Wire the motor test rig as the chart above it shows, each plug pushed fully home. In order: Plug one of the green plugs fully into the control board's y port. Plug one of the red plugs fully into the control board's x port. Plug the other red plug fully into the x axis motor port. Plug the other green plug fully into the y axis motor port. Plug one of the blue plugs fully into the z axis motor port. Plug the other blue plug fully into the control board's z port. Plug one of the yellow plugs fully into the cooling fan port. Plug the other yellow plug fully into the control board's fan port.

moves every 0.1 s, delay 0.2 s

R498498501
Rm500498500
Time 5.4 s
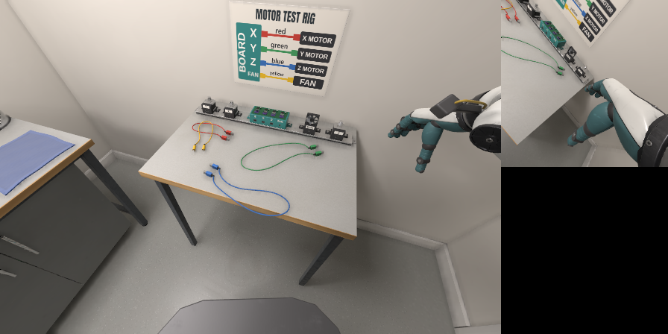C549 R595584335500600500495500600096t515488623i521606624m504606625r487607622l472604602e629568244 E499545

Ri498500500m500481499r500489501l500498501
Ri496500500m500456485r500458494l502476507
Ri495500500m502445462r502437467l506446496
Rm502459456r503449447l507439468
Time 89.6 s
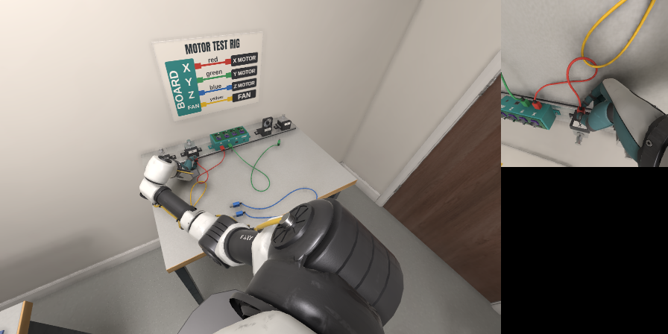C546 R448649395517513598499599487001t515534624i517556625m506545562r490543556l478542551e491620298 E442545

R498498502
R498498502
R498498502
R498498503
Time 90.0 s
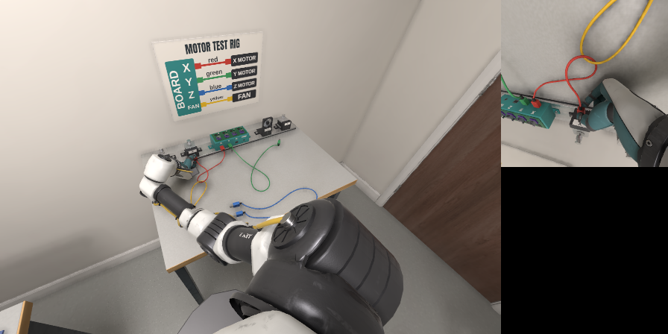C546 R447649397517513598499599487001t515534624i516556625m506545562r490543556l478542551e490619299 E442545

hold
hold
hold
R499497502500500499500t502517494i503482492
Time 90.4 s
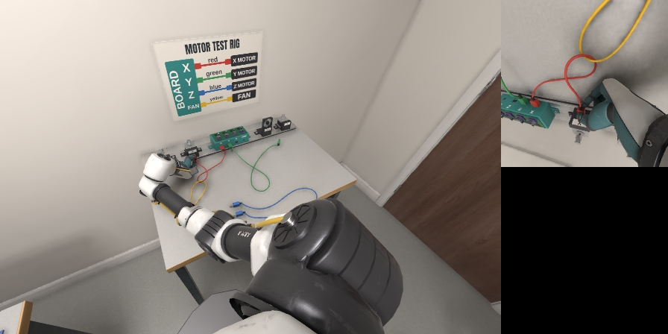C546 R446649398518513598500599487001t515535624i516556625m506545562r490543556l478542551e488618300 E442545

R498497502t502518494i503481492
R497498503500500498500
R497498503500500498500
R497498504500499498500
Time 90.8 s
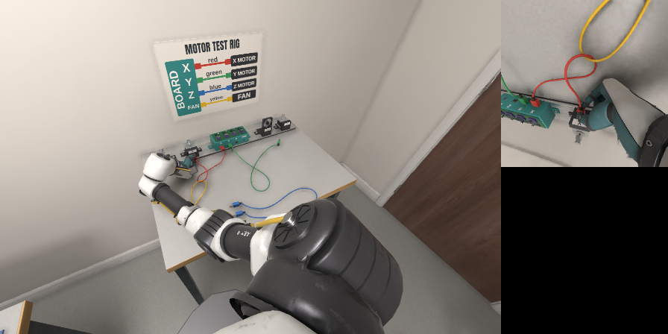C546 R446649398518513597501599486001t515534624i516555625m506545562r490543556l478542551e488618300 E442545

R497498504500499498500
R497498504
hold
R498498504500500500500
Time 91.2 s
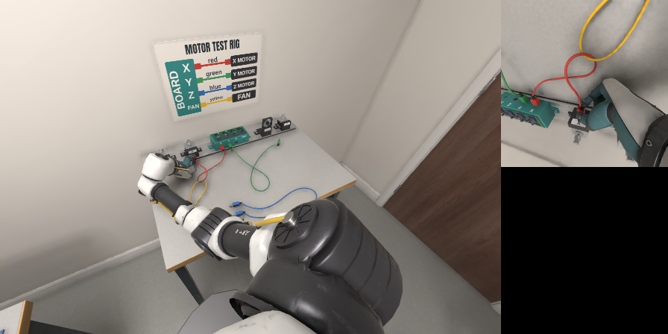C546 R445649399518513597504599486001t516534624i517555625m506545562r490543556l478542551e486617301 E442545

hold
hold
hold
hold
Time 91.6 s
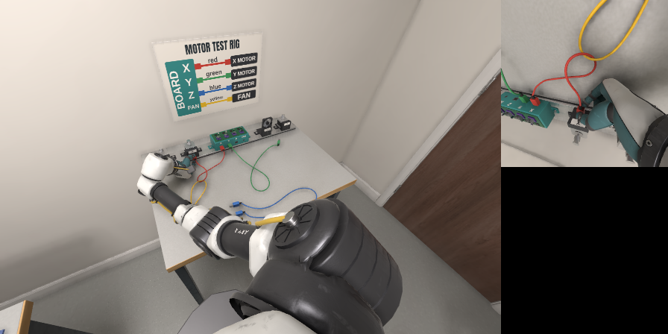C546 R445649399519514597504599485001t516535624i517556625m506545562r490543556l478542551e485616302 E442545

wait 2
R500497501
R501497500t499514495i502485494
Rt500505499i501495499
R501498500t500499500i500501500
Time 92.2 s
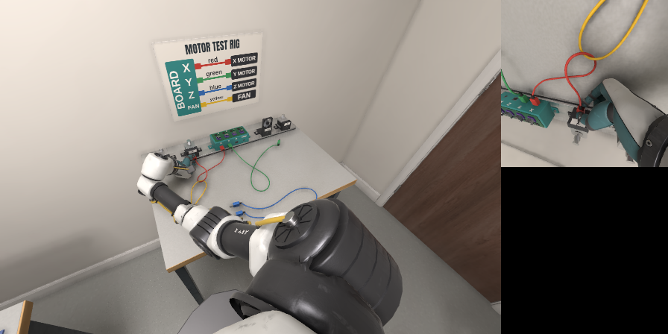C546 R445649399519514597504599485001t516535624i516556625m506545562r490543556l478542551e486616301 E442545

Rt501497500i500503500
Rt500495500i499504499
hold
R500497498t500498500i500505500m500500501r500499501l500500501
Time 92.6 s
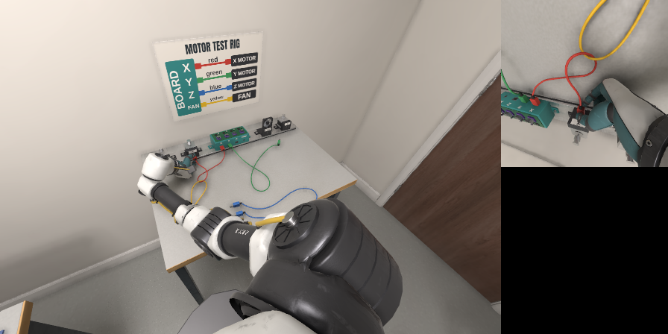C546 R446649399518513597504599486005t516532624i516558626m506545562r490543556l478542551e486616301 E442545

Ri500504500m500499505r500498503l501498503
R501498497500500501500t499500500m500499504r501497504l501497504
R504498495498500507500i499501500m500499507r500499506l500499504
R506498492497501514500r500499505l500500503
